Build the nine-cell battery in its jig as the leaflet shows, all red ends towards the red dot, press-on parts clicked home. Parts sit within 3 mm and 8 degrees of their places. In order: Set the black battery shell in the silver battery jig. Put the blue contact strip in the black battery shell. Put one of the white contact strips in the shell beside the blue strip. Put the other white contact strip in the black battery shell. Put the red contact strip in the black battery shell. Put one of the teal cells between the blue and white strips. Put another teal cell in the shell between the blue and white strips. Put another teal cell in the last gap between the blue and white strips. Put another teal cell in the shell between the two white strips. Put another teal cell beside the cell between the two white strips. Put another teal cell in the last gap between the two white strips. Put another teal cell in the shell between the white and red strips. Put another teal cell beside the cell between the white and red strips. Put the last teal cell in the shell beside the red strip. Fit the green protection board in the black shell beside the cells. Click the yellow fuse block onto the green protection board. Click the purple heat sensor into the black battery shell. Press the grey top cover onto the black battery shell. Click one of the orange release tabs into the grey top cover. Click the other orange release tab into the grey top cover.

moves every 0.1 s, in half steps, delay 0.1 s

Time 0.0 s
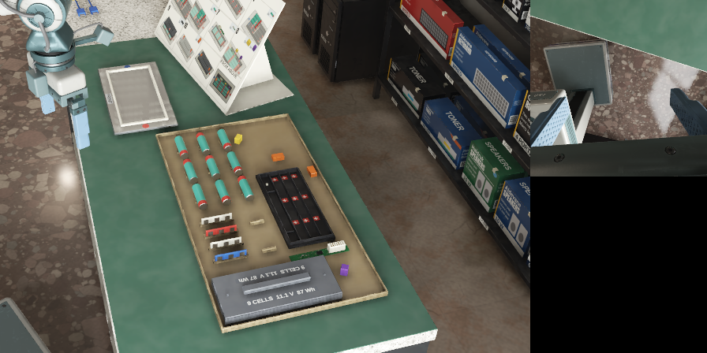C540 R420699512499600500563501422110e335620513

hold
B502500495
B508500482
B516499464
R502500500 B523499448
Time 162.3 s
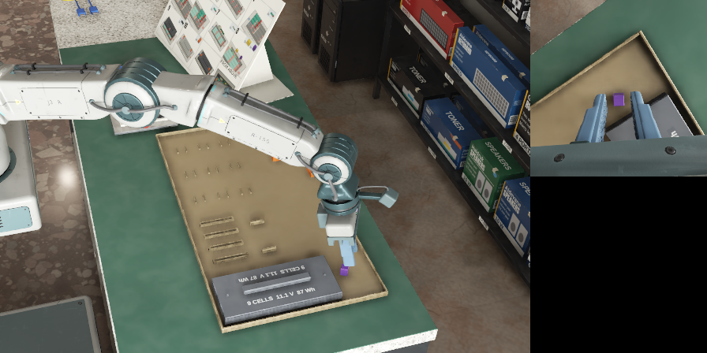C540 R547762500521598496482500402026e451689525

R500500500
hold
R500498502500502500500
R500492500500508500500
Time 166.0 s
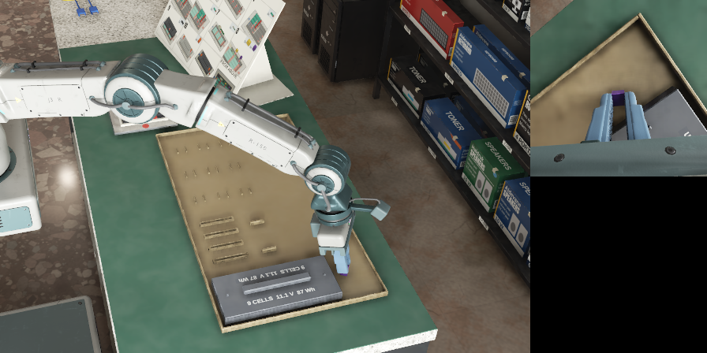C540 R545769501521598495475500403012e451687526

R500488502
R498468502
R483454519500498500500
R458454549500494500500
R439464575500490500500
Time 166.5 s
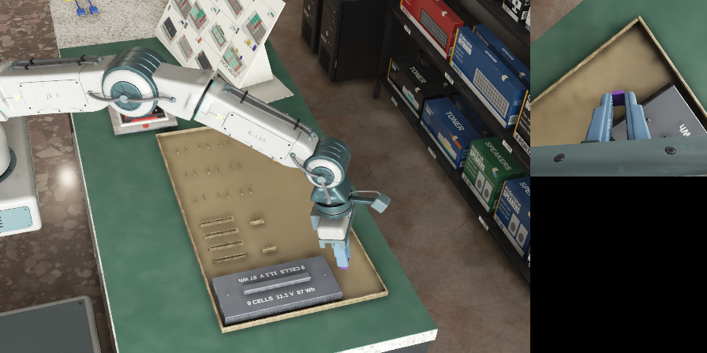C540 R542762504521598495476500403012e448675529

R431478585500488502500
R429490587500488502500
R429496587500490502500
R427498587500490502500
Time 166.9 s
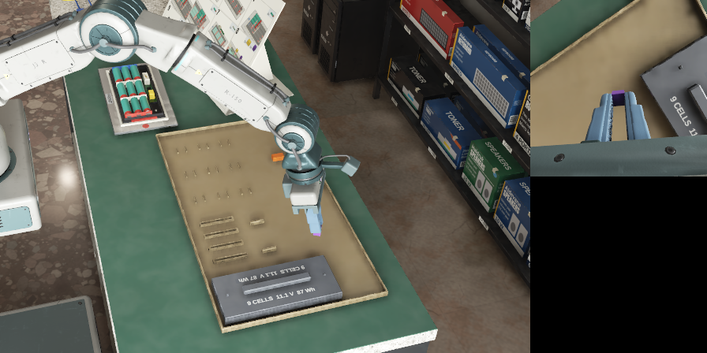C540 R528758521522598497484500401012e439656538

R427500587500488502500
R429500585500488502500
R429500585500490502500
R429500587500490500500
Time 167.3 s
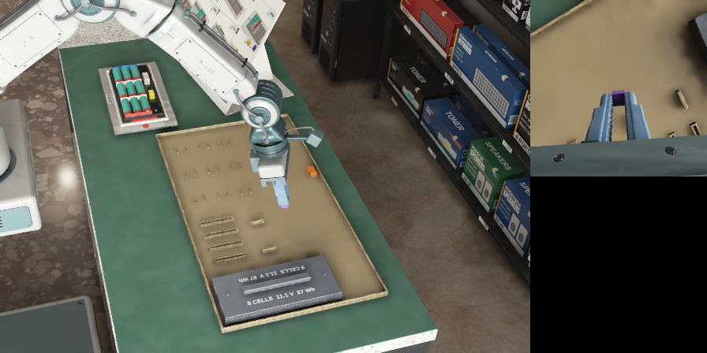C540 R512758540521598498492500400012e430645547

R427500587500488500500
R427500587500488502500
R427500587500490502500
R429500587500490500500
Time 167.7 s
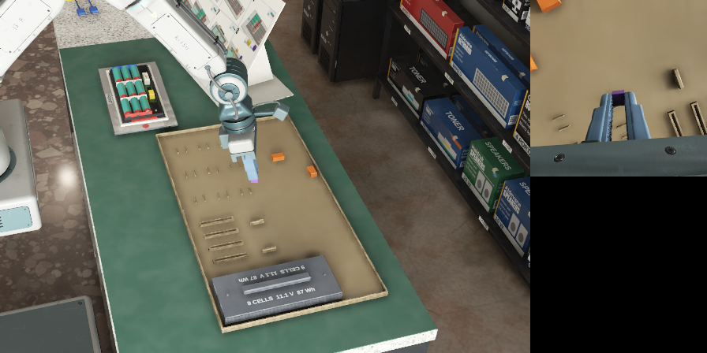C540 R497758558521598500500500400012e422637556

R429500587500488500500
R427500585500488502500
R427500587500488502500
R429500587500488500500
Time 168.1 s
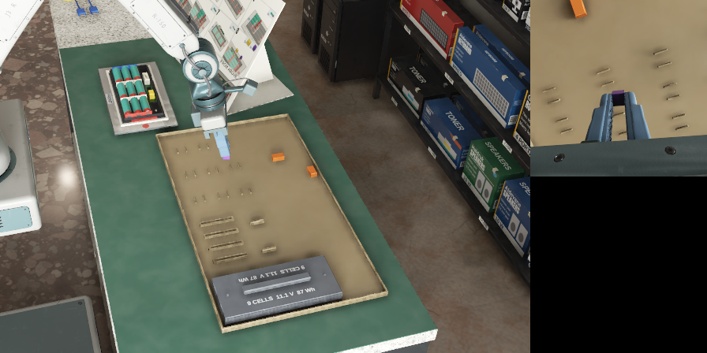C540 R482758576521598502508500400012e413633565

R427500587500490500500
R427500587500490500500
R427500587500488500500
R429500587502488500500
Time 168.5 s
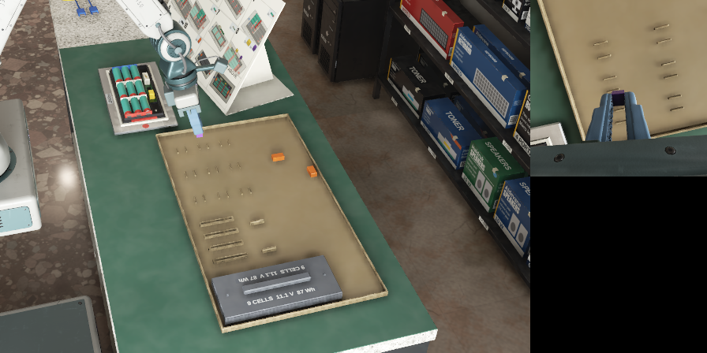C540 R466758595521598503516499401012e404630575

R427502587502490502500
R427504585500490502500
R429506585500488500500
R439510573500490500500
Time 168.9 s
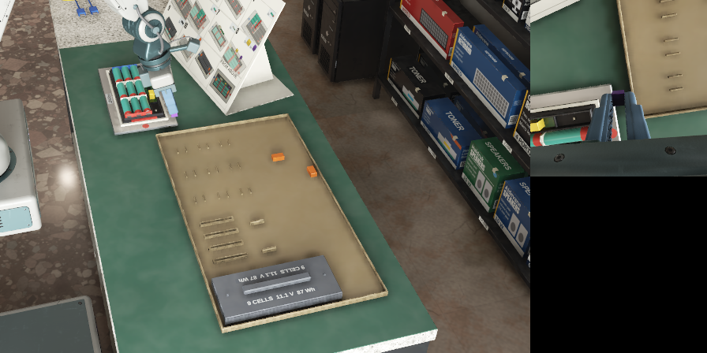C540 R451759613521598505524500403012e395629584

R453516554500494500500
R473516532500496500500
hold
R498500502
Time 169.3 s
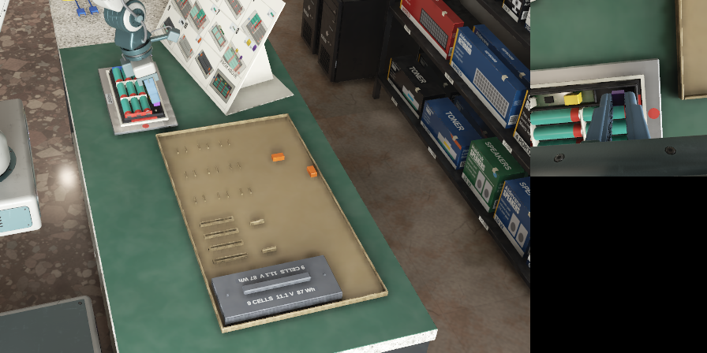C540 R443761623521598506528499404012e392631589

hold
hold
R500502500
R500506500
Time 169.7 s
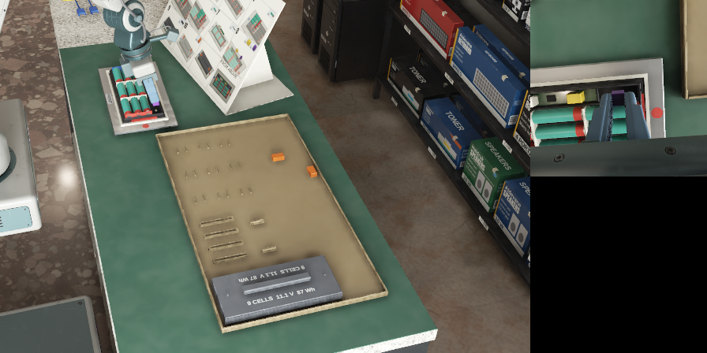C540 R443761623521598506528500404012e392631589

R500510500
R500512500
R500512500
R500512500
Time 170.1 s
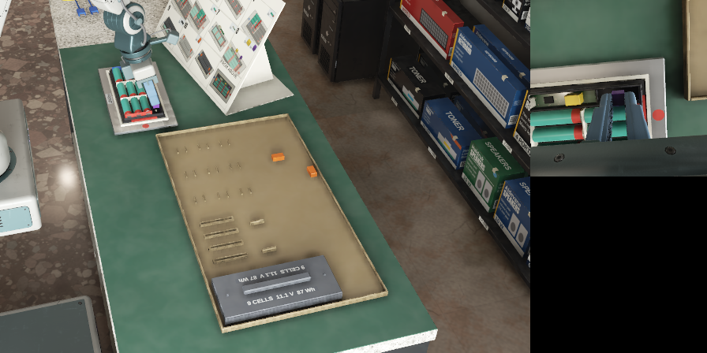C540 R443764623521598506528500404012e393632591

R500510500
R500510500
R500512500
R500512500
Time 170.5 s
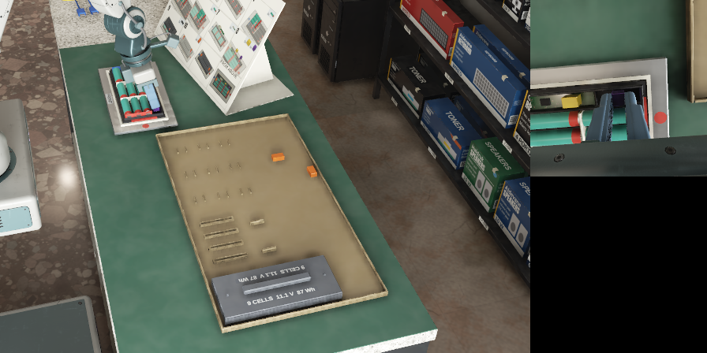C540 R443766623521598506529500404012e394633592

R500512500
R500518500
R500522500
R500526500
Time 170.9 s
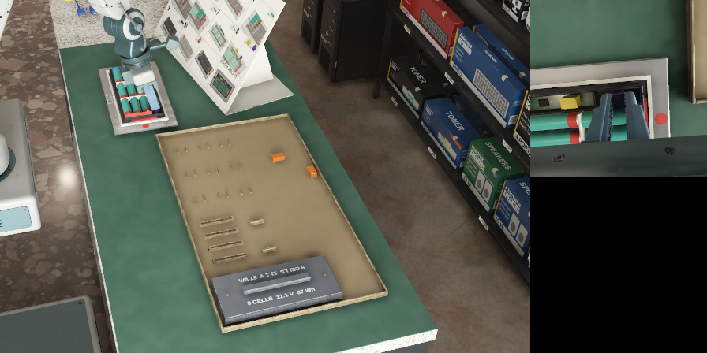C540 R443766623522597506528500404012e395633593

R500530500
R500532500
R502502502500500500500
hold
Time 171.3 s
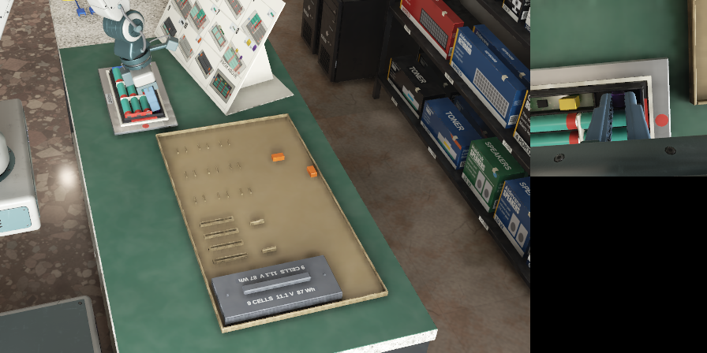C540 R443767623522597506529500404013e394634593

R500502500500500502500
hold
hold
hold
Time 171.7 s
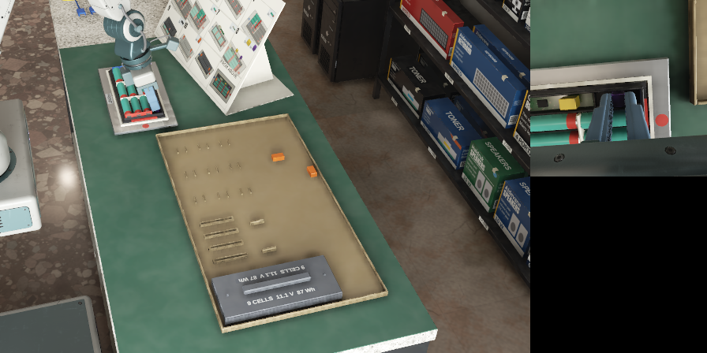C540 R443767623522597507529500404013e395634593

R500502500498500500519
hold
R500502500500500502500
hold
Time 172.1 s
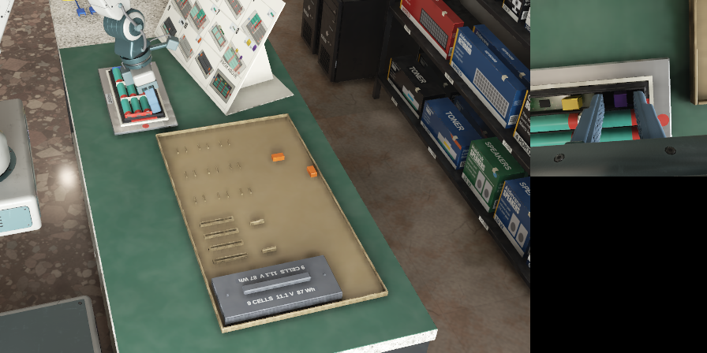C540 R443767623521598506529500404031e395634593

R502500498
R502486491
R509468482
R526462452498500502500
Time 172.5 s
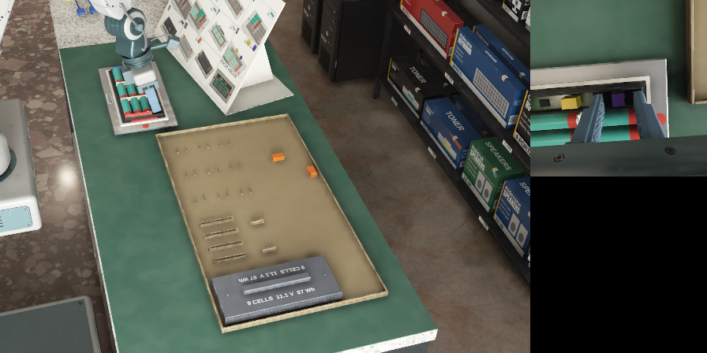C540 R443764622521598506529500404032e394632590

R542472421
R553486402499498504500
R554492398499498504500
R554496398499500504500
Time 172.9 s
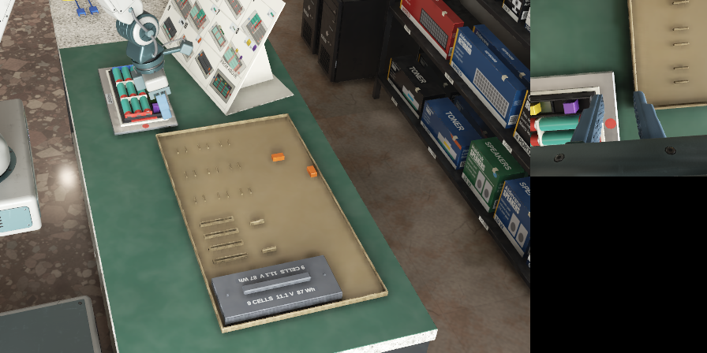C540 R453760603518598506530500404032e401629576

R554498398497500505500
R554500398497500505500
R554500398499500504500
R554500398499500504500
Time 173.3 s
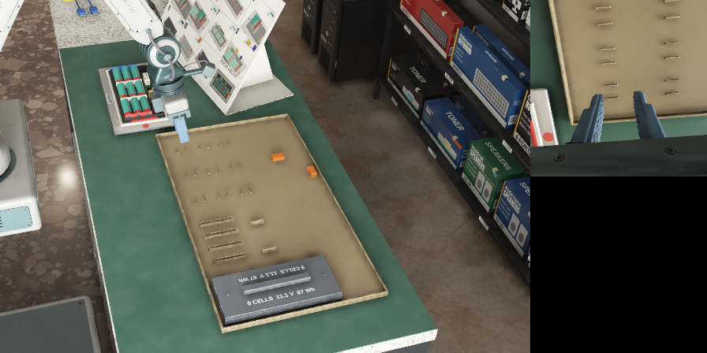C540 R463760585515599504530500404032e407629566

R553498396499500504500
R552500398497500505500
R552500398497500505500
R554500398
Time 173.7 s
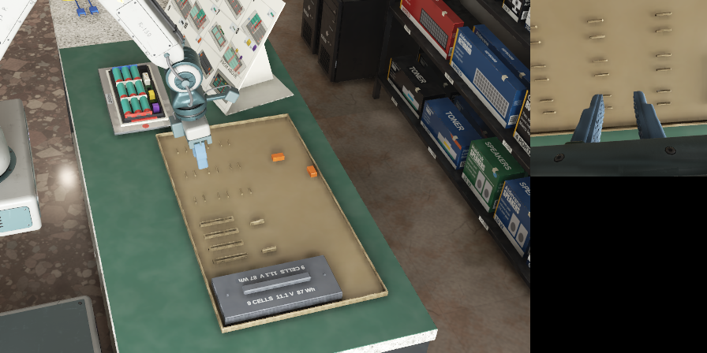C540 R475759560511599503530500405032e415632550

R554500398499500504500
R552500398499500504500
R552500400499500504500
R552500398497500505500
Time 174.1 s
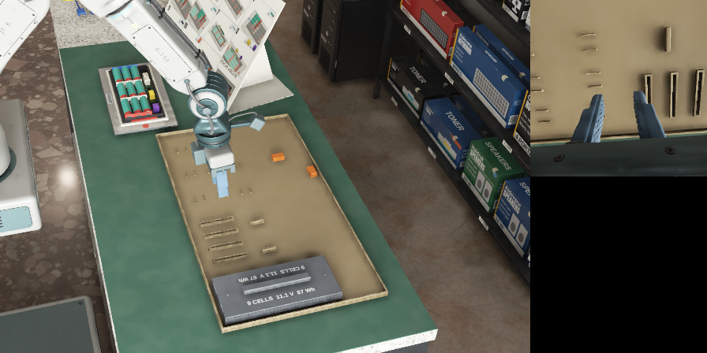C540 R485760542508600503530500405032e420636542

R552500398
R552500398498500502500
R552500398499498504500
R552500398497498505500
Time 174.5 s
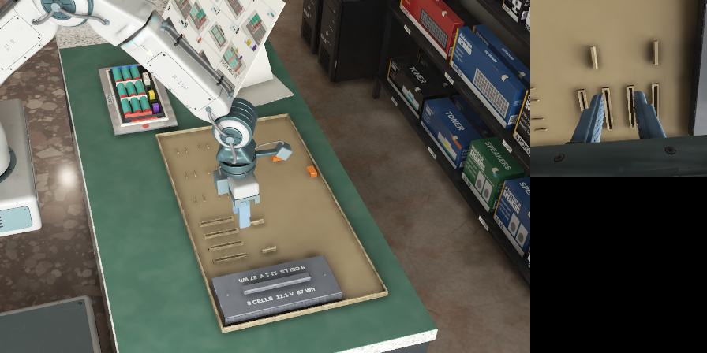C540 R498759517504600502531500405032e428646529

R552500400497500505500
R552498400
R551500403498500502500
R540506421498500502500
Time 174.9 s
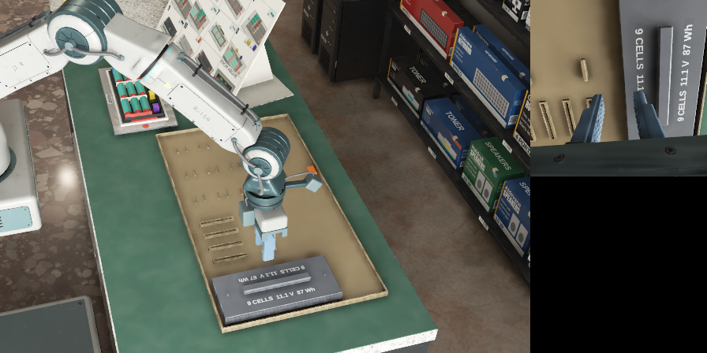C540 R509759496501600501531500405032e435658519

R526512446498500502500
R513510473
hold
hold
